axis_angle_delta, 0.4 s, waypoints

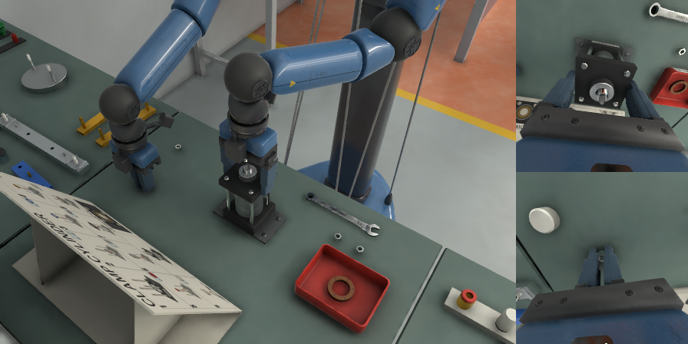R 620 -201 863, 0 0 -100, -2 100 0, 12. L 545 38 975, 4 0 -100, 0 100 0, 80. Base. Camera 977 389 1599, -54 -41 -74, -59 80 -1

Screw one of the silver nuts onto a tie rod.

right position: 0.0 0.0 0.0; rotation: 0.04 -1.00 0.02 0.1; gripper: 0.0
left position: 0.0 0.0 -1.1; rotation: 0.27 0.76 0.59 0.5; gripper: 7.0
base: 0.0 0.0 0.0
